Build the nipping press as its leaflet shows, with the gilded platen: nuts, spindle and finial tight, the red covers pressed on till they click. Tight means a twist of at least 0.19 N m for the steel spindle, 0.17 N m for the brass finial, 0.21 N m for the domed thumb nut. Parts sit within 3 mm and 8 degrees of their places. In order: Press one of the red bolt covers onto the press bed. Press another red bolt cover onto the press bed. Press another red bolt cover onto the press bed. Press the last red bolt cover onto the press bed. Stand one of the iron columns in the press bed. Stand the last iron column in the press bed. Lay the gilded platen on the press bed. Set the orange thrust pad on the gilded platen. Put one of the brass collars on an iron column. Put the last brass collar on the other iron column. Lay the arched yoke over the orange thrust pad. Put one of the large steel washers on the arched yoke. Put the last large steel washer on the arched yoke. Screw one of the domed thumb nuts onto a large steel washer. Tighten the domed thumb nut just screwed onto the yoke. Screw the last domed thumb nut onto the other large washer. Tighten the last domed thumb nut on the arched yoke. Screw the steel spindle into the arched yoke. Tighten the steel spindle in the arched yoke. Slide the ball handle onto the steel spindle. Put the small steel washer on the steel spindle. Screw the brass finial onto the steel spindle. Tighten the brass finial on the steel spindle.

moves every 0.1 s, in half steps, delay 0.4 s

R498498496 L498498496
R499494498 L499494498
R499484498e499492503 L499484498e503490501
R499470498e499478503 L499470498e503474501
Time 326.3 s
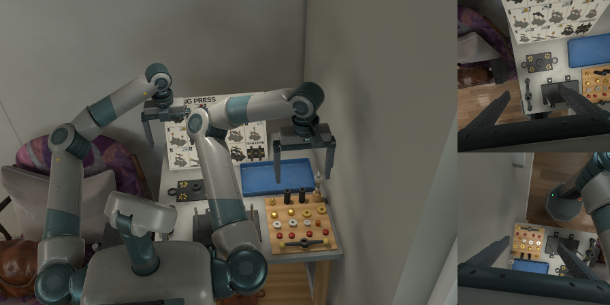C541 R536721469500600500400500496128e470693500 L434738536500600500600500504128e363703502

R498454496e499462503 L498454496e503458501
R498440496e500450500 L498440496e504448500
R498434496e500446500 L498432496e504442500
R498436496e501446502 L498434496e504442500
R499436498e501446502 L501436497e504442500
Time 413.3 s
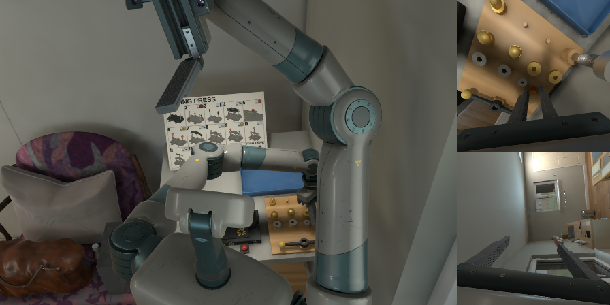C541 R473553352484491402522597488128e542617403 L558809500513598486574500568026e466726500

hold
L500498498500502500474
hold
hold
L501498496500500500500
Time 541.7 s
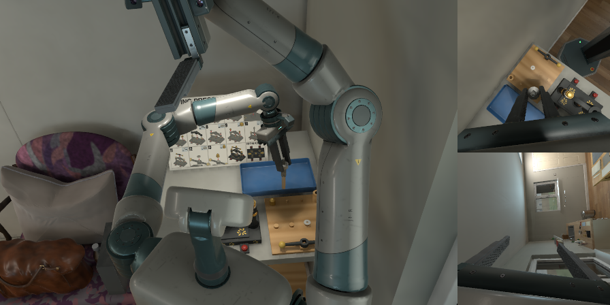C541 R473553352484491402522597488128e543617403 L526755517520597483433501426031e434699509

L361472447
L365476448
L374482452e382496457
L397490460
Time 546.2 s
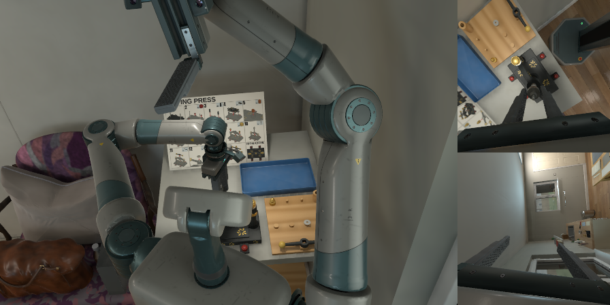C541 R473553352484491402522597488128e543617403 L475766500500600500457500410031e390700501

L501500496500646500500
L501500496500650500500e500504500
L501500496500652500500
L501500496500652500500
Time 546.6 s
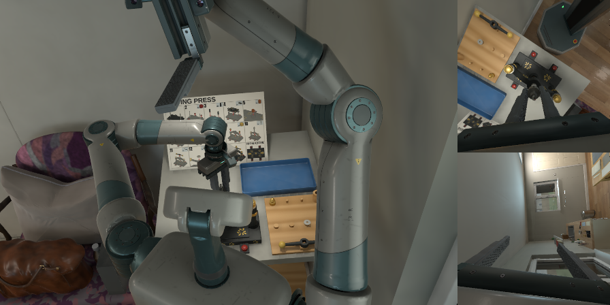C541 R473553353484491402522597488128e543617403 L475766500500600500421500439031e390701501

L501500496500652500500e500500500
L499500496500652500500
L499500496500652500500
L499500496502652500500
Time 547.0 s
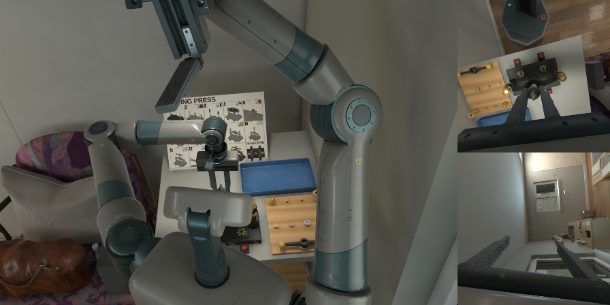C541 R473553352485491402522597488128e543617403 L475766501500600500404500527031e390702502

L499500496502652500500
L499500496500652500500e500500500
L499500496500652500500
L499500496500652500500
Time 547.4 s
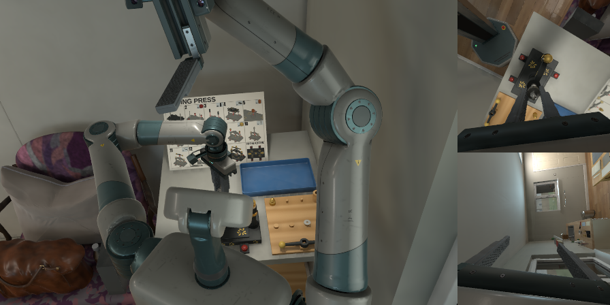C541 R473553352484491402522597488128e543617403 L475766500500600500446500584031e390702502

L499500496500652500500
L499500496500652500500
L499500496500652500500e498506500
L500500498500652500500
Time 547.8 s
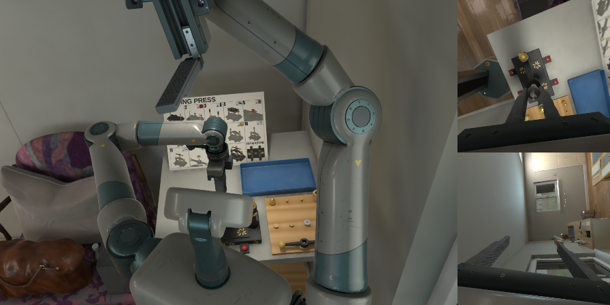C541 R473553352484492402522597488128e543617403 L475767500500600500536500593031e391702502

L500500498500652500500
L500500498500652500500e496500499
L500500498500652500500
L500500498500652500500
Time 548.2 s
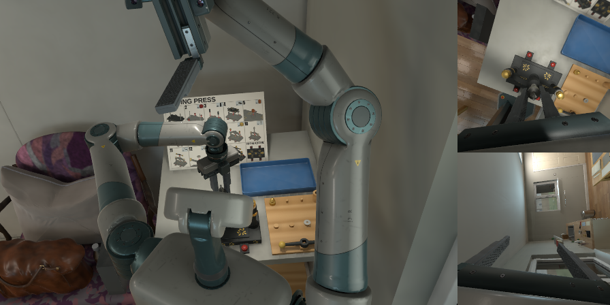C541 R473553352484491402522597488128e543617403 L475767500500600500589500546031e391703502

L500500498500652500500
L502500498500652500500e500502500
L502500498500646500500
L502498498500606500500
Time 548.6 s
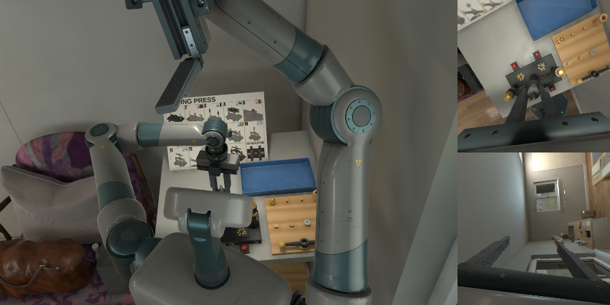C541 R473553352484491402522597488128e543617403 L475767500500600500589500455031e391704502

L502498498500562500500
hold
hold
hold
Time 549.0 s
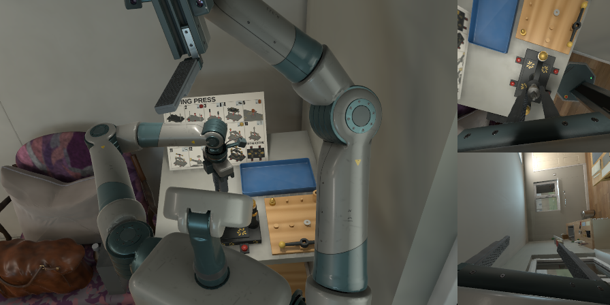C541 R473553352484491402522597488128e543617403 L475767500500600500532500405031e391704502

hold
L501498496500478500510
L501498496500452500508
L501498496500414500500
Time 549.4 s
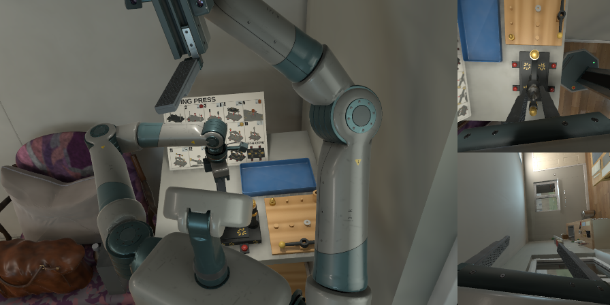C541 R473553352484491402522597488128e543617403 L475767500500600500521500402031e391704502

L502498498500382500500e500498498
L500496498500362500500
L500496498500352500500
L501498496500350500500
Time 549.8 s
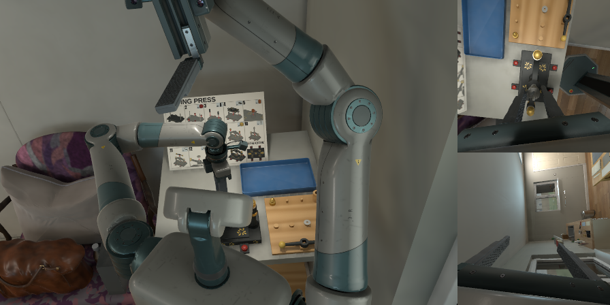C541 R473553352484491402522597488128e543617403 L475767500500600500535500406039e391704502

L501498496500348498500e500496498
L501498496500348498500
L502498498500348500500
L501498496500348500500
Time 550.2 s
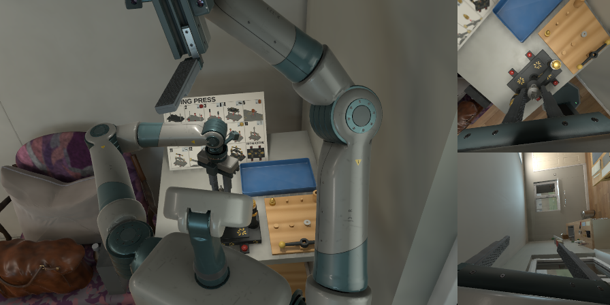C541 R473553352484491402522597488128e543617403 L475767500500600500593500464039e391704502

L502498498500348500500e500496500
L502498498500348500500
L500498498500348500500
L502498498500348500500
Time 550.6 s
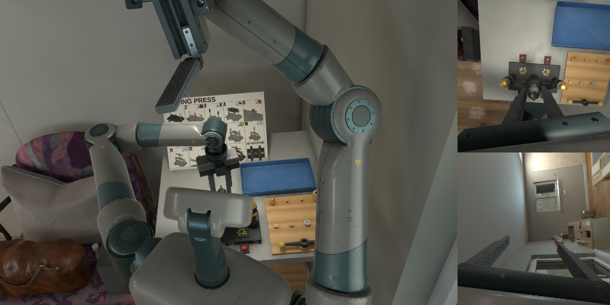C541 R473553352484491402522597488128e543617403 L475767500500600500593500536039e390704502

L501498496502346500500e500496500
L501498496502346500500
L501496496502348500500
L500496498500348500500
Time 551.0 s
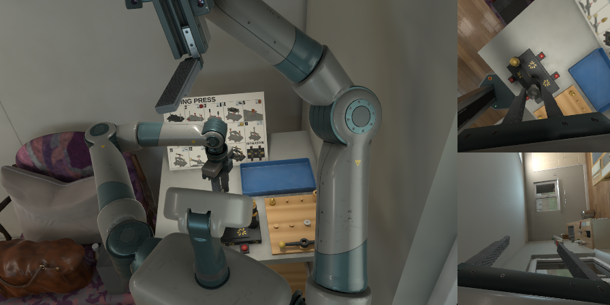C541 R473553352484491402522597488128e543617403 L475767500500600500536500593039e391703502

L500498498500348500500e500500500
L500498498500348500500
L502498498500348500500
L502498498502348500500e500494500
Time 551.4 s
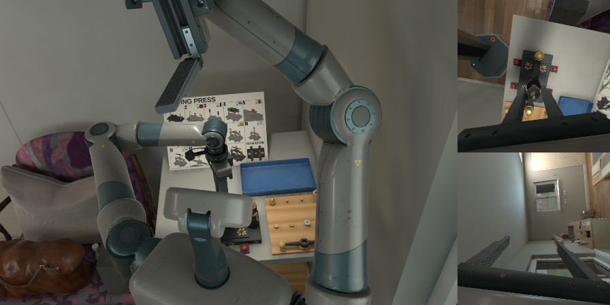C541 R473553352484491402522597488128e543617403 L475767500500600500455500589039e391703502

L501498496500346500500
L501498496500346500500
L499498496500348500500
L500498498500348500500e502494500
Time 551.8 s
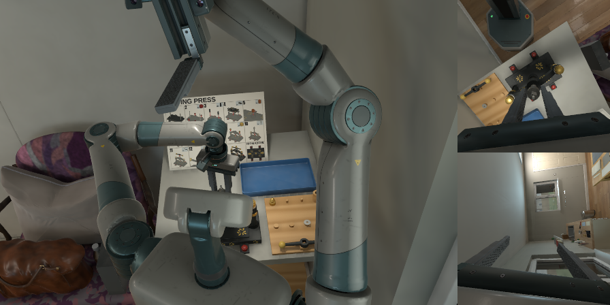C541 R473553352484491402522597488128e543617403 L475767500500600500403500526039e390703502

L500498498500356500500
L502498498500394500500
L501498496500438500500
hold
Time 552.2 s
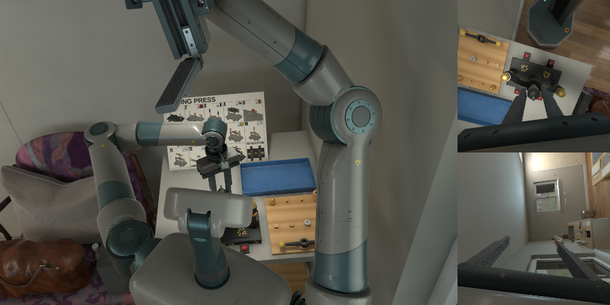C541 R473553352484491402522597488128e543617403 L475767500500600500416500445039e390702502

hold
hold
hold
L502498498500522502461
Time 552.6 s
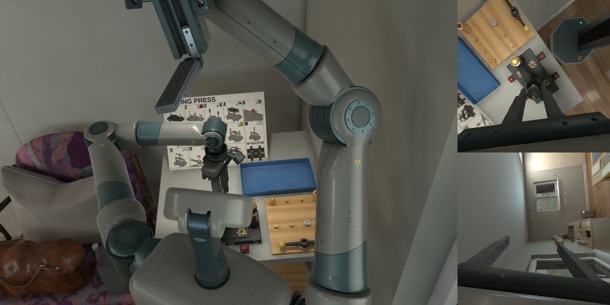C541 R473553352484491402522597488128e543617403 L475768500500600500458500409039e390702501

L502498498500550502500
L501498496500588500500
L501498496500618500500
L501498496500638500500e500500500
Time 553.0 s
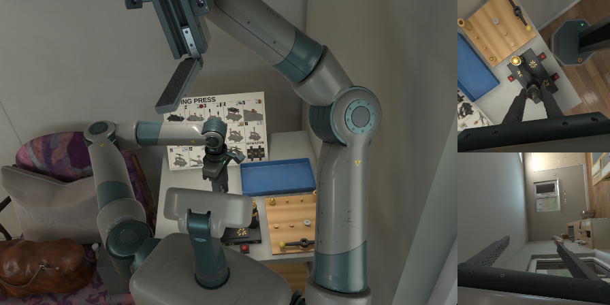C541 R473553352484491402522597488128e543617403 L475768500500600500459500409039e390702501

L501498496500646500500
L501498496500650500500
L501498496500652500500
L501498496500652500500e500500500
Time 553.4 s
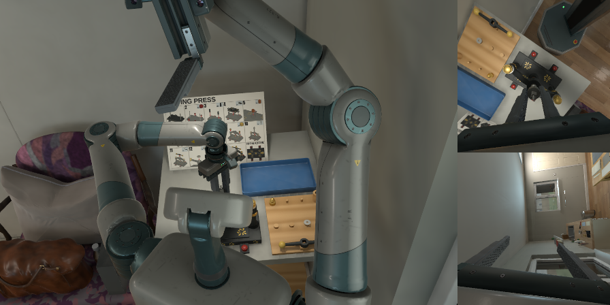C541 R473553353484491402522597488128e543617403 L475768500500600500422500438031e390702502

L501498496500652500500
L499498496500652500500
L499498496500652500500
L499498496500652500500
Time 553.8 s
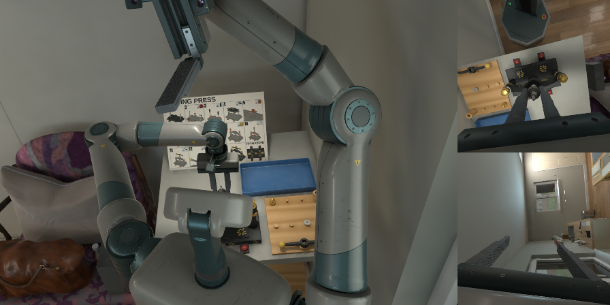C541 R473553353484491402522597488128e543617403 L475768500500600500401500515031e391703502

L499498496500652500500e500504500
L499498496500654500500
L499498496500654500500
L499498496500654500500e502500500
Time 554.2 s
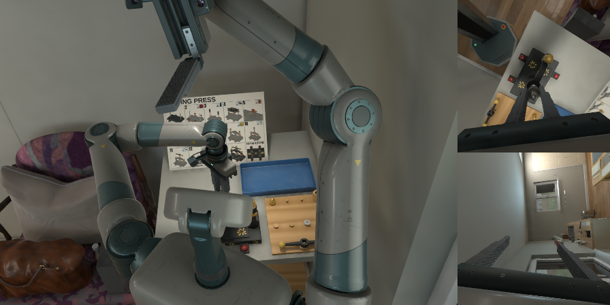C541 R473553352484491402522597488128e543617403 L475768500500600500454500589031e390703502

L499498496500652500500
L499498496500652500500
L499498496500652500500
L499498496500652500500e500498498
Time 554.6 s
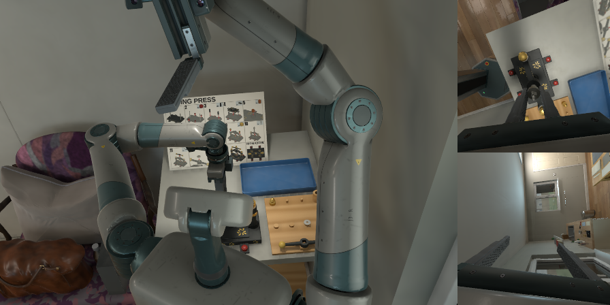C541 R473553352484491402522597488128e543617403 L475768500500600500525500597031e390704502

L500498498500652500500
L500498498500652500500
L500498498500652500500
L500498498500652500500
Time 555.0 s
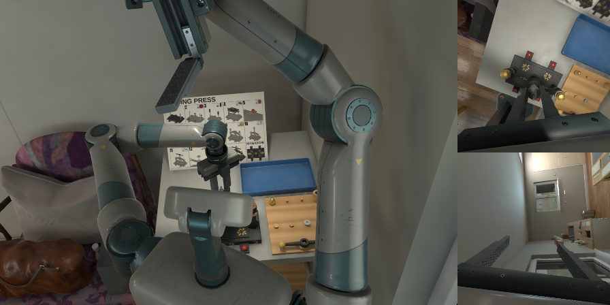C541 R473553353484491402522597488128e543617403 L475769500500600500589500546031e390704502

L500498498500654500500e502502502
L502498498500654500500
L502498498500646500500
L501498496500606500500
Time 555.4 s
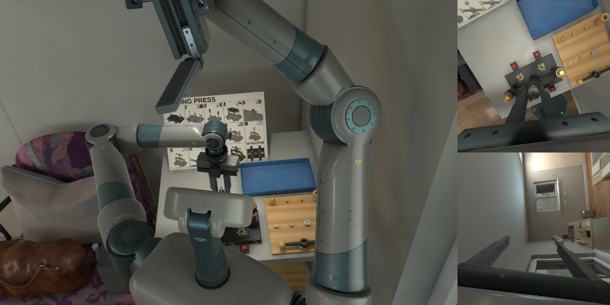C541 R473553352484492402522597488128e543617403 L475769500500600500594500465031e390704502

hold
L501496496500526500500
hold
hold
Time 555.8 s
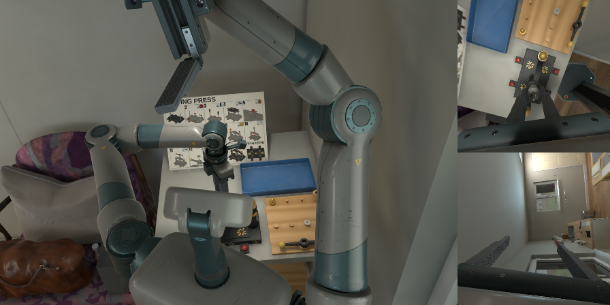C541 R473553352484491402522597488128e543617403 L475769500500600500533500405031e390705502

hold
L501496496500478500510
L501496496500452500508e500494502
L501496496500414500500
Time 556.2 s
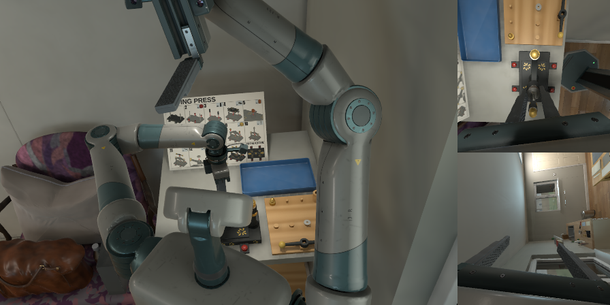C541 R473553353484491402522597488128e543617403 L475769500500600500522500402031e390705502

L500498498500384500500
L500498498500362500500
L500498498500352500500e500500502
L502498498500350500500
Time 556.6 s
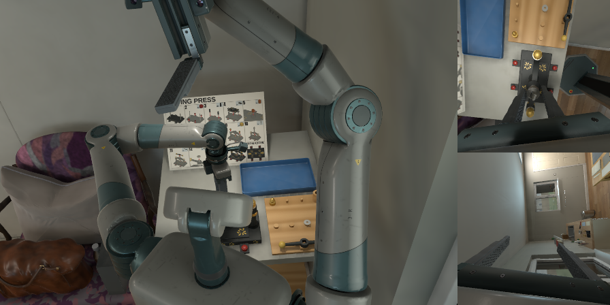C541 R473553352484491402522597488128e543617403 L475769500500600500536500407039e391705502

L502498498500348500500
L502498498500348500500e500498502
L502498498500348500500
L502498498500348500500
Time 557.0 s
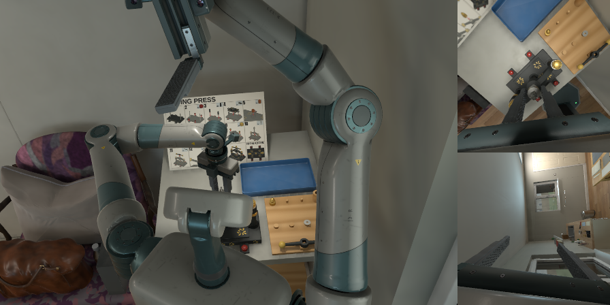C541 R473553353484491402522597488128e543617403 L475769500500600500589500455039e390705502

L501498496500348500500e500498502
L501498496500348500500
L501496496500348500500
L500496498500348500500e498498500
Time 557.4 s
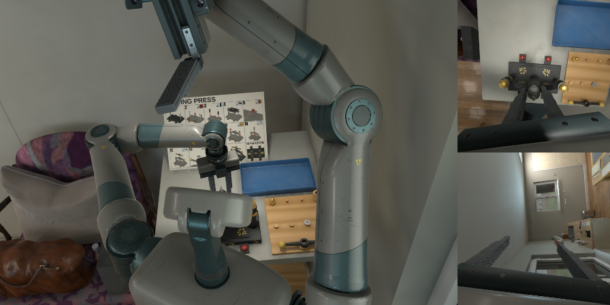C541 R473553352484491402522597488128e543617403 L475769500500600500593500536039e390705502

L500496498500348500500
L500498498502348500500
Re498502502 L502498498502346500500e500496500
L502498498500346500500
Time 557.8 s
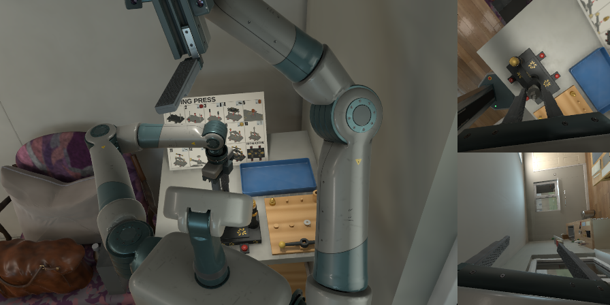C541 R473553352484491402522597488128e543617403 L475769500500600500536500593039e391704502

L502498498500348500500
L501498496500348500500e502496500
L499498496500348500500
L501498496500348500500
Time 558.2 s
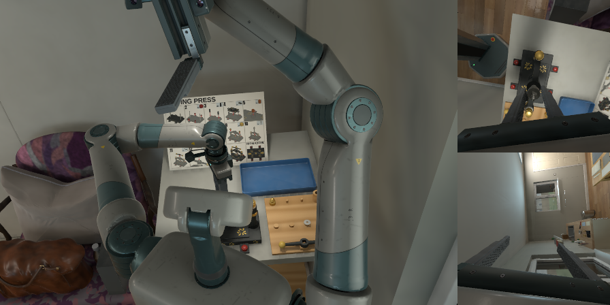C541 R473553352484491402522597488128e543617403 L475769500500600500454500589039e390704502

L499498496500348500500
L502498498500348500500e504500501
L502498498500348502500
L502498498500348502500
